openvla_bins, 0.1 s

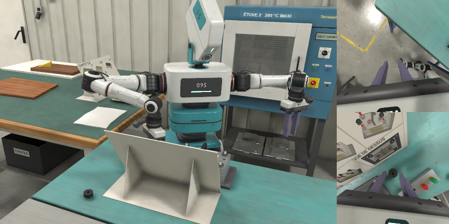R -65 212 1296, -2 93 37, -47 -33 82, 49. L 575 99 1387, -1 93 36, -91 14 -38, 36. Base. Camera 1622, 1 -93 -37

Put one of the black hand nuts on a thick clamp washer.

128 135 130 128 128 128 97 128 128 128 128 128 128 72 128 128 128
